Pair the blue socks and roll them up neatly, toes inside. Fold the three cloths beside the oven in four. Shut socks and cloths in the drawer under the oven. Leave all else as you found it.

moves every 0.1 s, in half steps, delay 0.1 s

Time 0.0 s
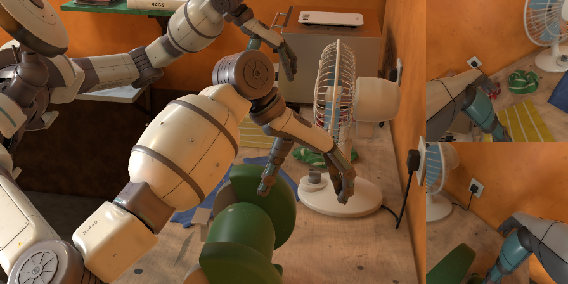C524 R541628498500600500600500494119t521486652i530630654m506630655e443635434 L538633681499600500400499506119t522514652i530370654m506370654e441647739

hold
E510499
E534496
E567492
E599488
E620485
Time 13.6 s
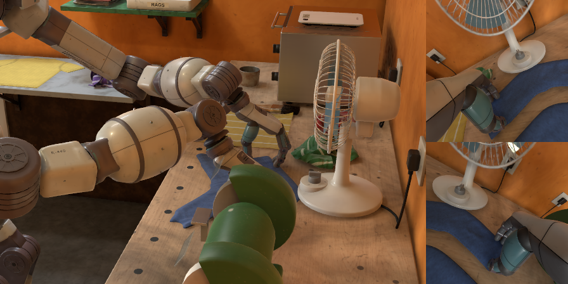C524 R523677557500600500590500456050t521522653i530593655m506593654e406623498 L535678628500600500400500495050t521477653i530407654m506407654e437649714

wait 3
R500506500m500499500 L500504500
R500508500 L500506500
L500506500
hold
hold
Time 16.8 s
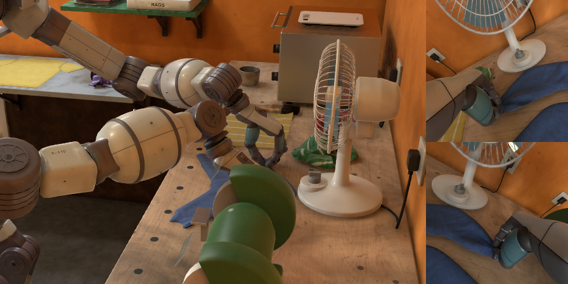C524 R522678557500600500590500456000t523551649i529569652m506573652e406623498 L535678628500600500400500495002t523449649i530430652m506426652e437649714

Rt502514495i500489496m500494498 Lt502481492i500515494m501507498
Rt502518493i500486495m500494498 Lt502480491i499516494m501506498
Rt503518492i499485494m500494498 Lt502479492i499517494m500505499
Rt503516493i499485495 Lt502478491i499518493m500506498
Rt503517493i499484494m501496499 Li499519492
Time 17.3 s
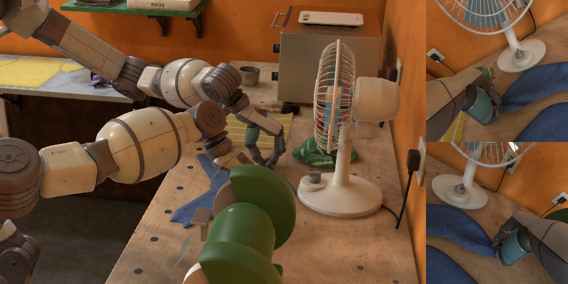C524 R522678557500600500590500456000t521557648i530568652m506566650e406623498 L535678628500600500400500495000t523448650i530430653m506430652e437649714

Rt504518492i500483493m501496499 Lt502477490i499520492m500507498
Rt504519492i499482493m500495499
Lt503476489i500521492
Rt504519491i499481492m500495498 Lt503475489i499521492m501507498
Rt505521490i501480491m501495498 Li499521491m501507497
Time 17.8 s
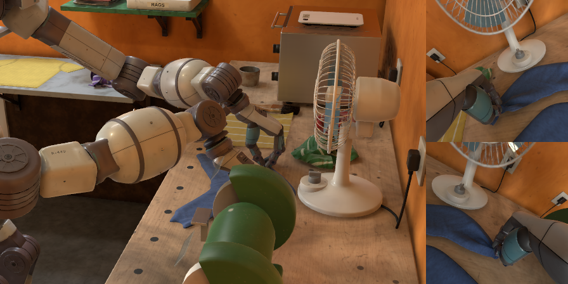C524 R522678557500600500590500456000t520557649i528568653m506563651e406623498 L535678628500600500400500495000t522448650i530431654m506432652e437649714

Lt503474488i499521491m501507497
Lt503473488i498522491m500508497
Rm500495498
Ri494484493
Lt505473488i500522490m501508496
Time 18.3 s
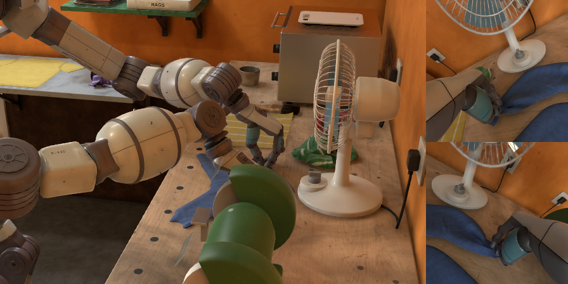C524 R522678557500600500590500456000t521559648i534564653m506563652e406623498 L535678628500600500400500495000t520447651i529432654m505433653e437649714

Ri496482492m500494497
Rt506520491 Li502523490
Ri501479491
Rm501493497 Lm501509496
hold
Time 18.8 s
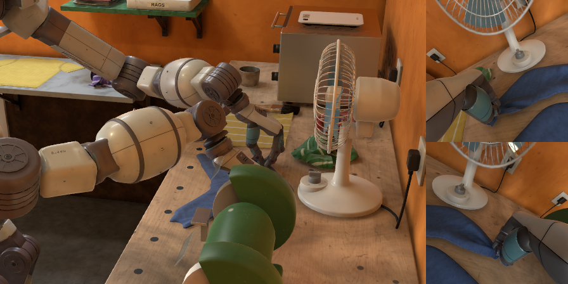C524 R522678557500600500590500456000t520559648i531566654m505564652e406623498 L535678628500600500400500495000t517447651i525431654m505433653e437649714

Rt505520490m501492496 Lt508472488
Rt505521490
hold
R502498500i496481491 L500500500t507472487i503524489e505494506
R500492500 L500492500
R498484500 L500484500i500522490m501510495
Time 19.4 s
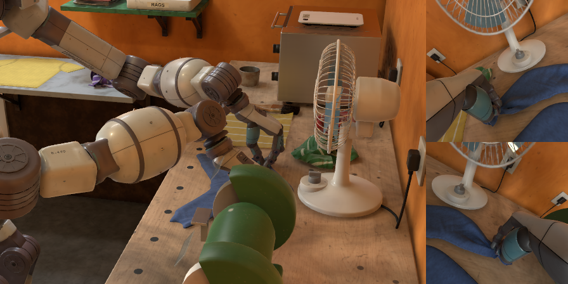C524 R522677557500600500590500456000t520560649i533565654m506563652e406623497 L535678628500600500400500495000t520444650i533440652m506432654e438648715

R498476500 L498476500i496515493
R494474501 L492474501t506475488
R488472503 L488472501i500518491
R484472503 L484472503i502519491m501511495
R480472504 L480472504
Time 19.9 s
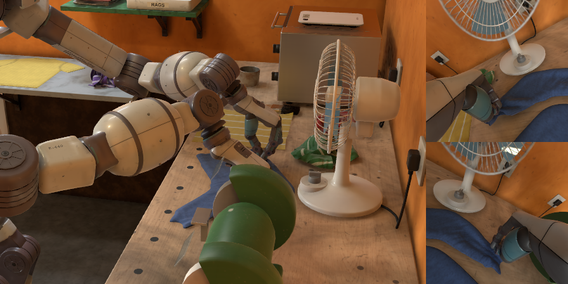C524 R520670557500600500590500456000t521560649i533565654m506563652e406620495 L533670628500600500400500495000t517444650i529438653m505431654e439646716

R474476506 L474476506t508474488
R468478505 L468478507
R464482505 L465484507
R461486508t504514493i496484493m501494497 L461486508
R459492508t502507497i497490496m500497499 L459492508e488500521
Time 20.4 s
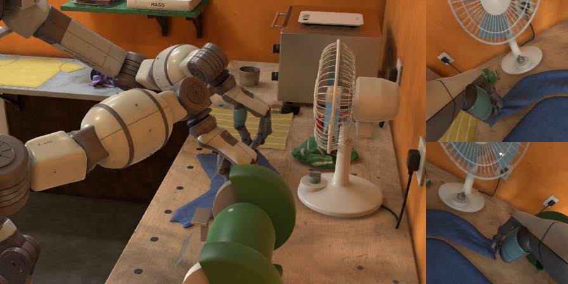C524 R511665559500600500590499456000t521560649i533565654m506563653e402619491 L524665630500600500400500495000t518444650i531439653m505431654e436647720

R459498508t501500499i497494498m499500500 L459496508e488502521
R459502510t500493501i498498499m499502501 L461502508e486506519
R459506508t500490503i499501501m499503502 L461506508e484508518
R465506507t500492503m500504502 L463506507e484508518
R465512507t501494502m500502501 L465512507e484510518
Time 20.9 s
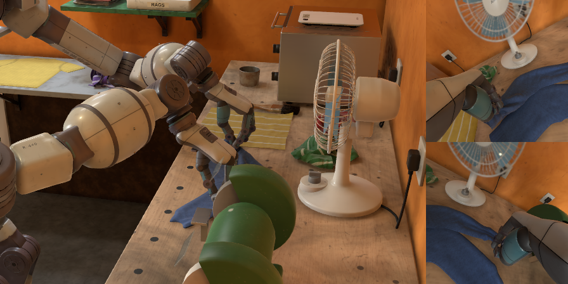C524 R500665561501600500590499456000t520551651i531567655m505566655e397619488 L513665632500600500400500495000t518444650i531439653m505431654e432648726

R466516507t501505498i500495498m500498499 L468514507e483510516
R472516504t503519493i499486494m501493497 L472514504e483508514
R476518504t504530486i498480490m501490494 L476518504
R480518504t504523489i498484492m501493496 L480518504
R484516503t502513494i496491496m501497498 L484516503
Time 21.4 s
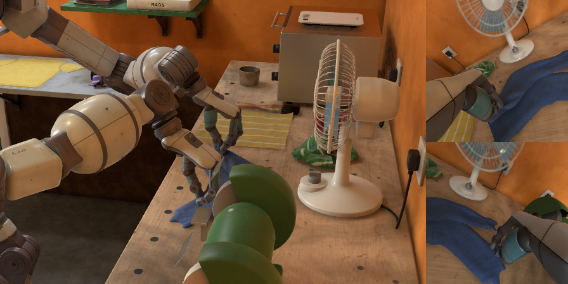C524 R493669562500600500590500456000t521562647i535558651m505563653e393622486 L506669634500600500400500495000t518444650i531439653m505431654e428651730

R488516503t501500500i496501501m501499500 L488516501
R494512501t500493502i498503502m500501501 L492510501
R498504500t499486504i500506503m500503502 L496504500
Ri500506502
Rt499487503i501506502
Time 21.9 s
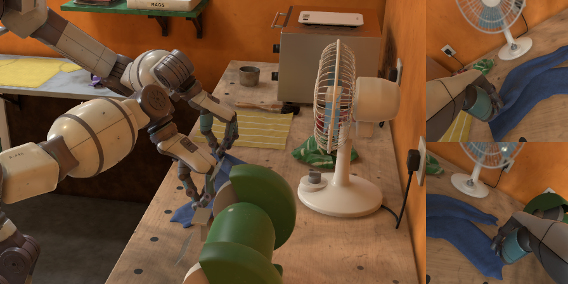C524 R491672563500600500590500456000t519559647i532564655m505564653e392623486 L504671634500600500400500495000t518444650i531439653m505431654e426652730

Rm499503502
R504498500500498500500t500493502i500504501m500504501
R512492499t501486502i499513501m500513501
R518488498500496500500t501478502i499521501m500523501
R522486500500494500500t501479501i499517499m501516499
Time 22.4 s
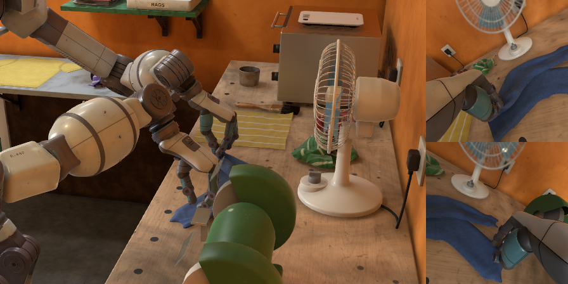C524 R493670563500600500591500458024t519535652i532581657m505580656e393622486 L504671634500600500400500495000t518444650i531439653m505431654e426652730

R526486502500494500500i499512499m501512499e511498507
R532484501500494500500t501495500i499506499e513498509
R536486501500492500500i499503499
R540488498500492500500
R544490498500492500500t501501501
